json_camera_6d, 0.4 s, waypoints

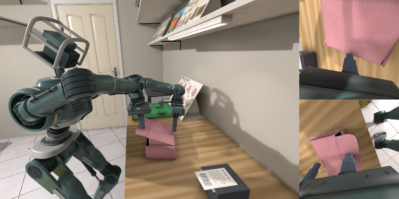R -35 136 768, 15 94 30, -98 11 16, 0. L 131 159 799, -11 99 -4, 10 5 99, 0. Base. Camera 500, -5 -95 -30
{"right": {"position": [-0.035, 0.136, 0.768], "rotation": [-0.117, 0.316, -0.941, -0.981, 0.109, 0.159], "gripper": 0.000}, "left": {"position": [0.131, 0.159, 0.799], "rotation": [-0.989, -0.101, 0.105, 0.100, 0.053, 0.994], "gripper": 0.000}, "base": [0.000, 0.000, 0.000]}

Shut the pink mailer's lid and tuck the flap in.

{"right": {"position": [-0.041, 0.145, 0.771], "rotation": [-0.116, 0.316, -0.942, -0.982, 0.105, 0.156], "gripper": 0.000}, "left": {"position": [0.131, 0.161, 0.800], "rotation": [-0.990, -0.099, 0.099, 0.094, 0.052, 0.994], "gripper": 0.000}, "base": [0.000, 0.000, 0.000]}
